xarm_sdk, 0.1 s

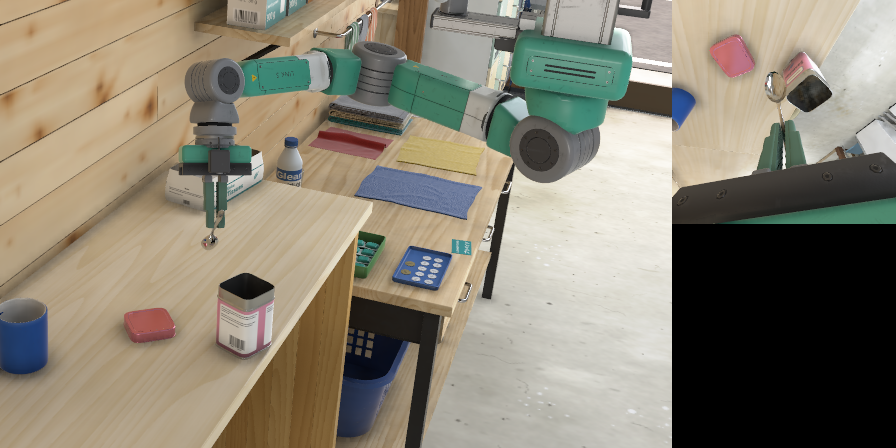R 509 241 217, -17 36 -92, -86 -50 -3, 6. Base. Camera 26 1631 919, 18 -89 -43, -97 -24 9
arm.set_servo_cartesian([509.5, 241.1, 216.9, -177.9, 23.3, -58.9])
arm.set_gripper_position(44)
base.move(0.0, 0.0, 0.0)

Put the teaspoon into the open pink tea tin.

arm.set_servo_cartesian([463.7, 257.7, 219.2, -179.4, 32.6, -61.3])
arm.set_gripper_position(0)
